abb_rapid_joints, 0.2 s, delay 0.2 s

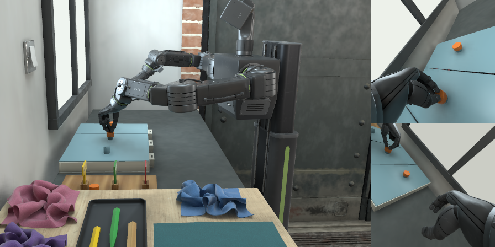R joints 91 102 -85 126 80 -60 22, 410 -399 152, 0 1 -100, 99 10 0, 39, tips 13 13 104, 20 65 105, 6 66 105, -9 34 55, -18 33 50. L joints 85 18 -90 86 67 -55 30, 569 -61 84, 0 1 -100, -72 70 0, 2, tips 13 -32 104, 20 -46 105, 5 -47 105, -8 -33 56, -18 -33 50. Torso joints 643. Base. Camera 695 1467 501, -26 -93 -25, -96 26 3
T_ROB_R: MoveAbsJ [91.1,101.6,-85.4,126.4,80.1,-59.6,22.2], vmax, fine, tool0;
T_ROB_R: g_MoveTo 39.4;
T_ROB_R: Set_thumb [12.9,13.5,104.4];
T_ROB_R: Set_index [20.0,65.3,105.5];
T_ROB_R: Set_middle [5.7,65.7,105.2];
T_ROB_R: Set_ring [-8.7,33.9,55.2];
T_ROB_R: Set_little [-18.2,33.0,49.7];
T_ROB_L: MoveAbsJ [84.6,17.7,-90.0,85.7,67.3,-54.8,29.7], vmax, fine, tool0;
T_ROB_L: g_MoveTo 2.0;
T_ROB_L: Set_thumb [12.8,-31.8,104.4];
T_ROB_L: Set_index [19.5,-46.1,105.1];
T_ROB_L: Set_middle [5.3,-46.6,105.0];
T_ROB_L: Set_ring [-8.3,-33.4,55.5];
T_ROB_L: Set_little [-17.5,-32.6,49.8];
Set_torso [642.5];
Set_base [0.0,0.0,0.0];

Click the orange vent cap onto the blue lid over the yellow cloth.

T_ROB_R: MoveAbsJ [91.1,101.3,-85.5,126.1,80.1,-59.6,22.2], vmax, fine, tool0;
T_ROB_R: g_MoveTo 39.5;
T_ROB_R: Set_thumb [13.0,13.3,104.4];
T_ROB_R: Set_ring [-8.8,33.8,55.2];
T_ROB_R: Set_little [-18.0,33.0,49.4];
T_ROB_L: MoveAbsJ [83.7,17.3,-90.4,84.8,66.8,-54.1,29.4], vmax, fine, tool0;
T_ROB_L: Set_thumb [12.9,-31.8,104.5];
T_ROB_L: Set_index [19.3,-46.7,105.6];
T_ROB_L: Set_middle [5.2,-46.1,105.3];
T_ROB_L: Set_ring [-8.3,-33.4,55.4];
T_ROB_L: Set_little [-17.3,-32.6,49.9];
